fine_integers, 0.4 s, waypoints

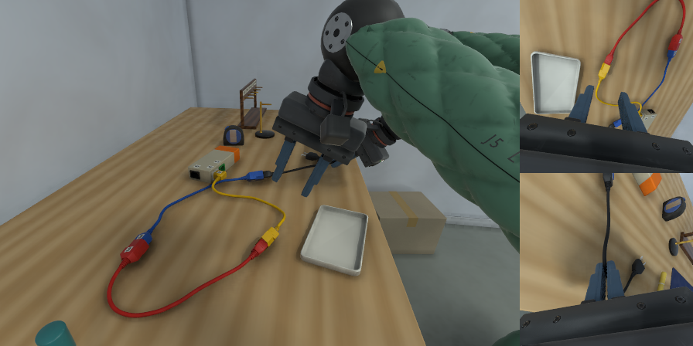R 837 -44 48, 69 -19 -70, 54 -51 67, 5. L 896 274 149, 34 -7 -94, 94 -7 34, 40. Camera 837 643 351, 26 -85 -46, -96 -29 -1
83722,-4360,4774,22225,11303,7738,525,89597,27436,14875,20916,19228,2917,3988

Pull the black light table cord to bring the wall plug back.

83077,-3705,2753,22318,11116,7674,2025,89597,27438,14867,20915,19228,2911,3988
